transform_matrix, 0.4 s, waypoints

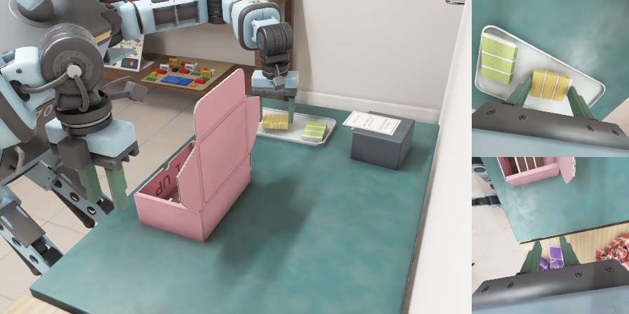R 534 -291 198, 0 1 -100, 100 1 0, 36. L 557 307 38, 0 1 -100, -97 -25 0, 69. Base. Camera 942 -665 583, -39 75 -54, 90 43 -5
right matrix: -0.010 1.000 -0.004 0.534 1.000 0.010 0.007 -0.291 0.007 -0.003 -1.000 0.198; gripper: 0.036
left matrix: 0.250 -0.968 0.001 0.557 -0.968 -0.250 0.012 0.307 -0.012 -0.004 -1.000 0.038; gripper: 0.069
base: 0.000 0.000 0.000

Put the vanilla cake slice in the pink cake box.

right matrix: -0.010 1.000 -0.003 0.534 1.000 0.011 0.008 -0.292 0.008 -0.003 -1.000 0.198
left matrix: 0.102 -0.995 -0.003 0.508 -0.995 -0.102 0.008 0.197 -0.008 0.002 -1.000 0.104; gripper: 0.068
